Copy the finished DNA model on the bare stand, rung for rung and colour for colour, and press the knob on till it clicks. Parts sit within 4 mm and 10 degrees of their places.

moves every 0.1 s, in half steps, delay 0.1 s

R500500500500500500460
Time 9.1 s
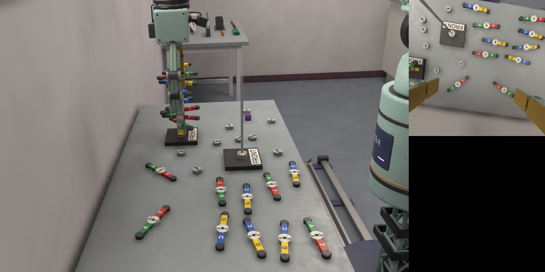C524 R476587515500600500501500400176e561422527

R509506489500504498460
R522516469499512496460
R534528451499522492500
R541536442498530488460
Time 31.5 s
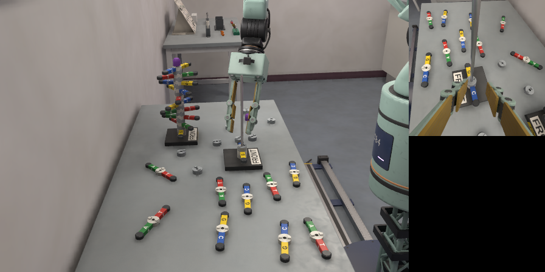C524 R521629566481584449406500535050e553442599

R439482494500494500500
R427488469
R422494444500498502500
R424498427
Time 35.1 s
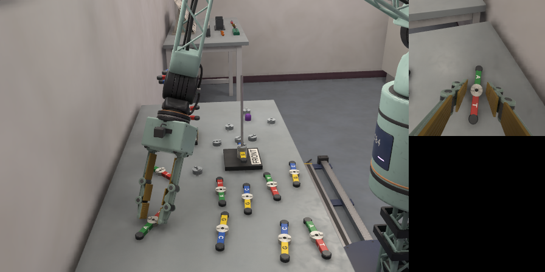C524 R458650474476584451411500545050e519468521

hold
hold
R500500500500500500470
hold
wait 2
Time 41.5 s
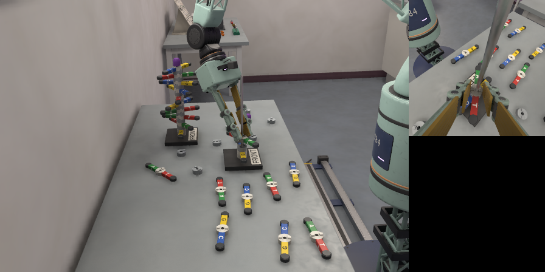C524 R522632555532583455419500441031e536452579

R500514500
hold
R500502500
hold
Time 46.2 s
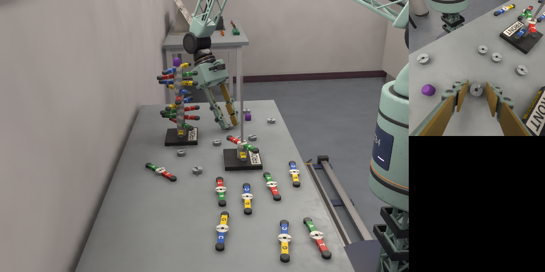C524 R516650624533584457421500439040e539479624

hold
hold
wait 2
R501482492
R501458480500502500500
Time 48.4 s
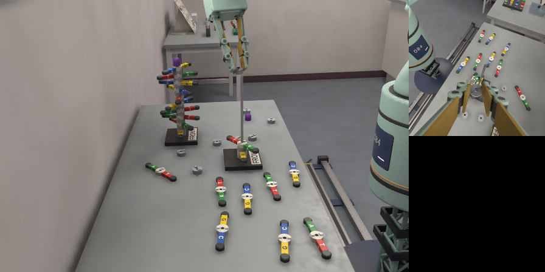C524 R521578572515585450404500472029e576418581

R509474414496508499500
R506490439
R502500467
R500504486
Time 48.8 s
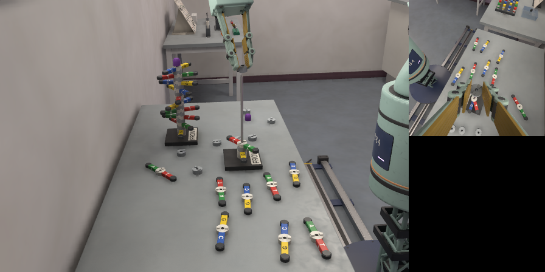C524 R523573556513585449403500477029e583412570

hold
hold
hold
R498502500
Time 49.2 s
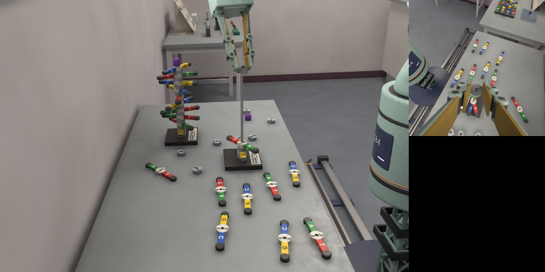C524 R523574555513584447403500477029e582412570

R498506498
R496508499
R498510500
R500512500
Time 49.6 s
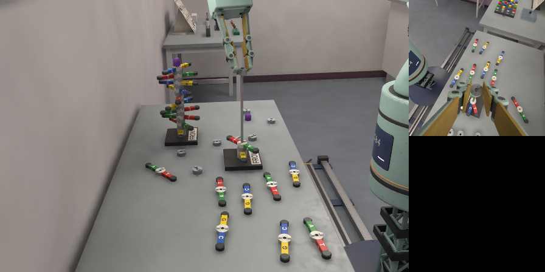C524 R522575555513584447403500477029e581413571

R500514500
R500512500500502502500
R500510502
hold
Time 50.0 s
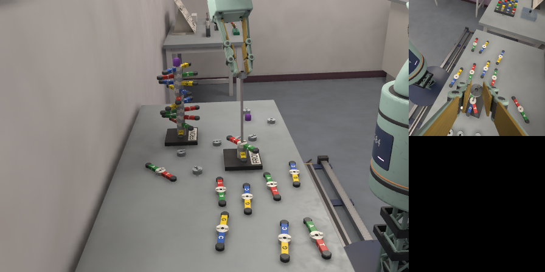C524 R522578555512584447403500477028e579414571

hold
hold
R500526498
R500554500
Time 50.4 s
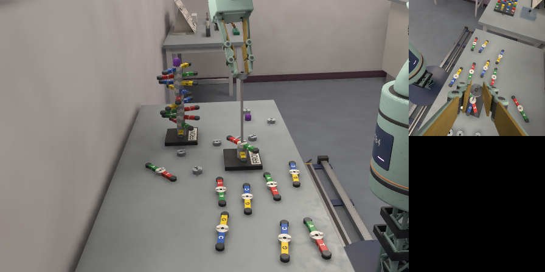C524 R522578555512584447403499478028e579414572

R498584500
R500596500
R498604500
R500604500
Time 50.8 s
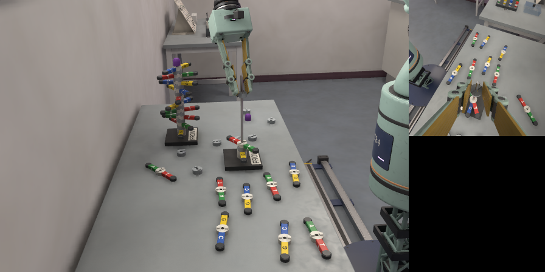C524 R522596555513583446403500477028e568422576

R500604500502500502500
R500602500
R500592500
R500582500
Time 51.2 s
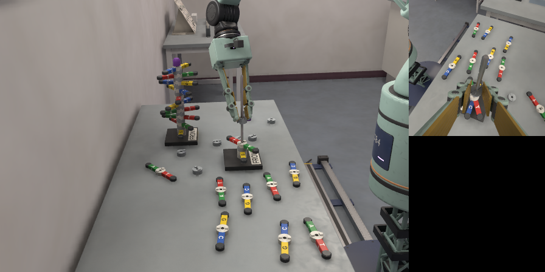C524 R522617555513583446403500477029e553435583

R500566500
R500556500
R500538500
R498528500
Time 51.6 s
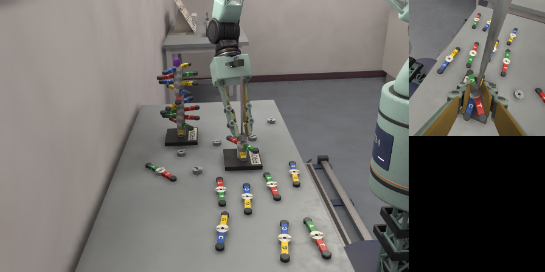C524 R522630555513583446403500477029e544446587

R500512500
R500504500
hold
hold
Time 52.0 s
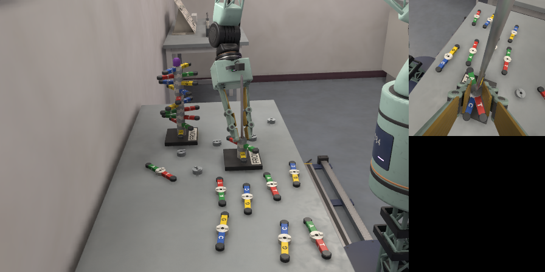C524 R522633555512584447403499477029e542448587

R500500500
hold
hold
hold
R500500500500500500521
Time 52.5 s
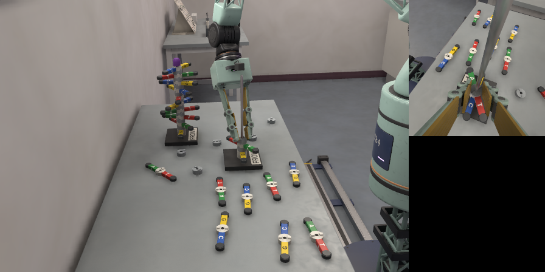C524 R522632555512584447403500477029e542448587

hold
hold
hold
hold
hold
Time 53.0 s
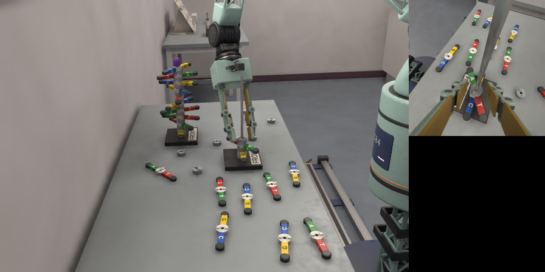C524 R522633555512584447403500477050e542448587

R500496502
R499484506
R499466504
R502444488
R509430464
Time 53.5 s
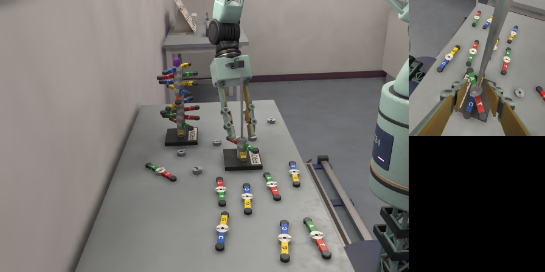C524 R522629556512584447403499477050e544446587

R516426437500498500500
R521432418500496498500
R526440404498494498500
R531454397498494498500
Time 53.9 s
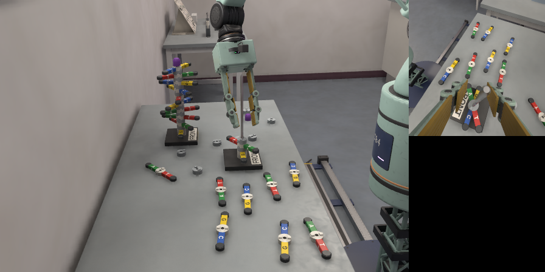C524 R525615545512585448403500476050e553433575

R534468395498492498500
R534484391496492499500
R536500392496490499500
R538516392496488499500
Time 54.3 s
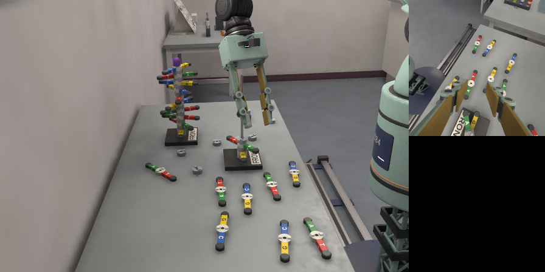C524 R532608523515585450404500471050e559425558

R540532394496488499500
R539544398496490499500
R538552404496490501500
R538558406496490501500
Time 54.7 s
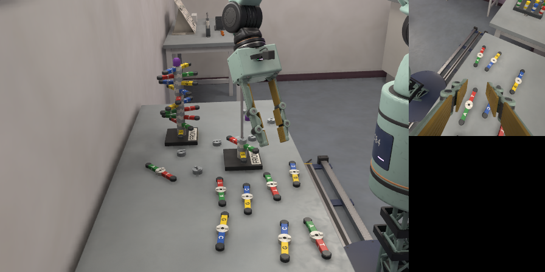C524 R540613501520585451407501464050e554427542

R538560406496492501500
R536560404496492501500
R536558404496494501500
R534556405498494500500
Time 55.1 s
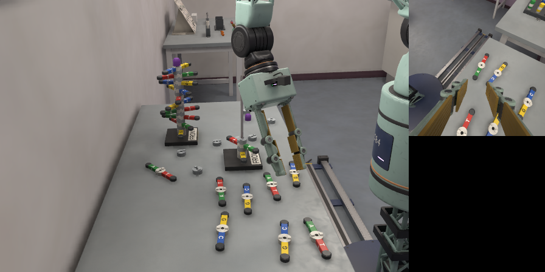C524 R547625482523584452410501457050e544437525

R533552403498496500500
R531548403
R527544412
R521536433496500503500
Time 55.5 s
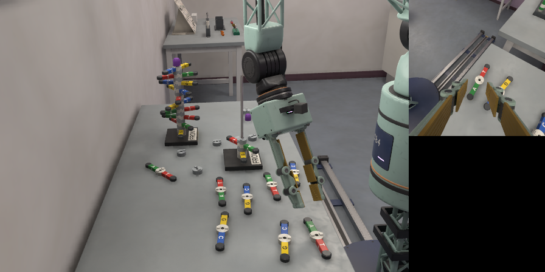C524 R554635462526584453411501454050e539446504

R511524462
R504514485
R499506496
hold
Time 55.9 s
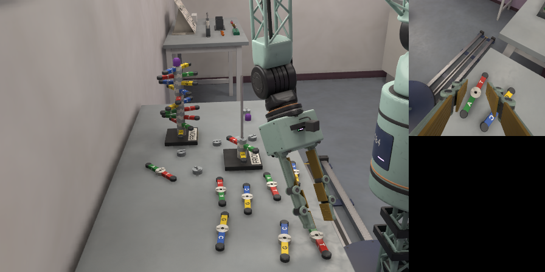C524 R558641452525584452412500453050e538451493

hold
hold
R500524500500500498500
R500544500
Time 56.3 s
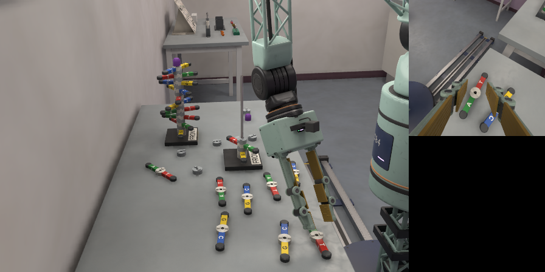C524 R557641452525584452411499454050e538452494

R498548500
R500534502
R500518500
R500508500
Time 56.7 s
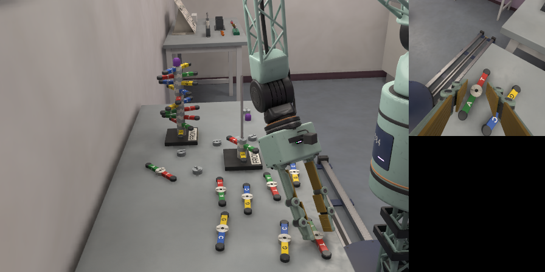C524 R558649452526583451412500453050e531461492

hold
hold
R500500500502500500470
R500500500
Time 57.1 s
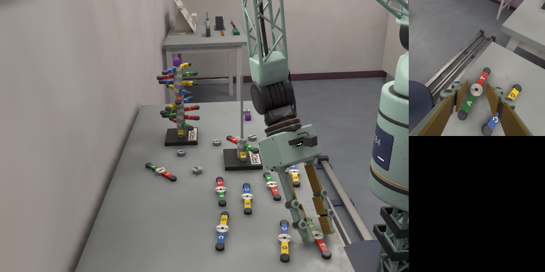C524 R558650452526584451411500454050e531462491

hold
hold
hold
hold
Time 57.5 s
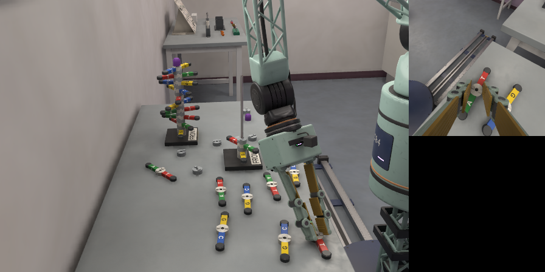C524 R558650452526584452411501453029e531461491

hold
hold
R499482504
R496462513498498500500
R488438534500494500500
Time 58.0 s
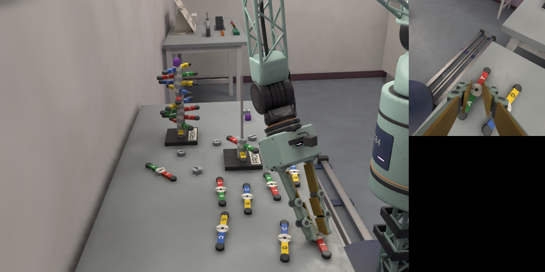C524 R557649452526584452411501454029e532460492

R481426555500490500500
R477420570500486498500
R474424576500484498500
R472428578502482498500
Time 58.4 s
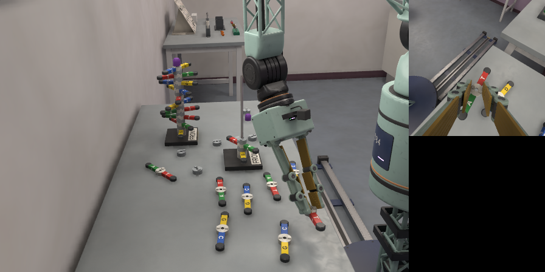C524 R554635462527584453414499449029e539446505

R472430580502482498500
R475430582502480498500
R473430582502476498500
R475430582502474498500
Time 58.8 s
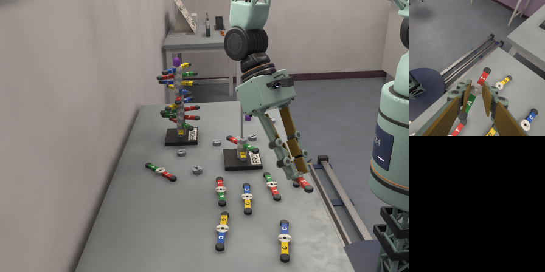C524 R548620479533584456421499439029e547434520

R472430580502472500500
R472430580502470500500
R473430582504466497500
R473432584504464497500
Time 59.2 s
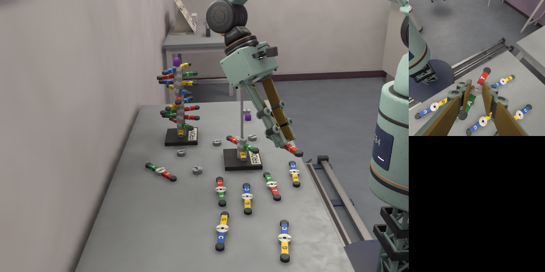C524 R543605495539584462433498425029e556426531

R471434585504462497500
R469438585504460497500
R467440589504460497500
R468444591504460497500
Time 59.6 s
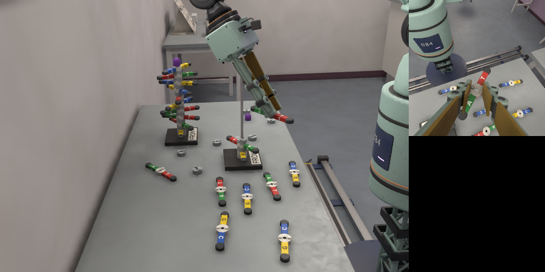C524 R537591513547584474454498411029e562421536

R468448593502460498500
R466452593504460497500
R464456596504462497500
R463462600504462497500
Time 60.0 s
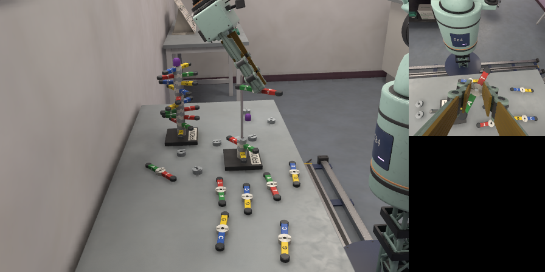C524 R530580531552584487479498402029e563420541

R465470598504464497500
R470482579504472499500
R479492555504480499500
R490500530504488499500
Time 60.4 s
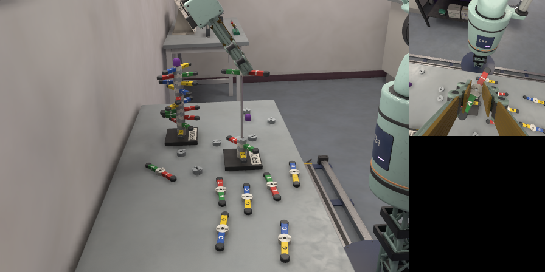C524 R523574550554584499501498400029e562421545

R496506513504492499500
hold
hold
hold
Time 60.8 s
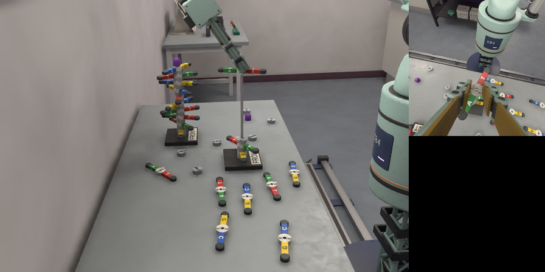C524 R522574554555584504507500400029e561422545

hold
R500504500
R500508500
R500512500
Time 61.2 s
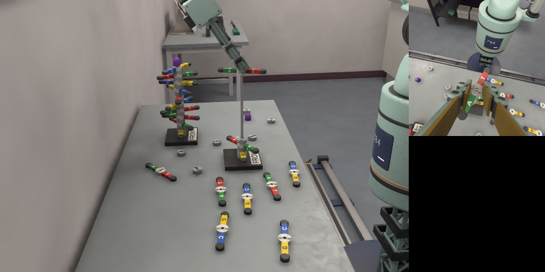C524 R522574554554584504507500400029e561422545

R500512500
R500512500
R498512500
R498510500
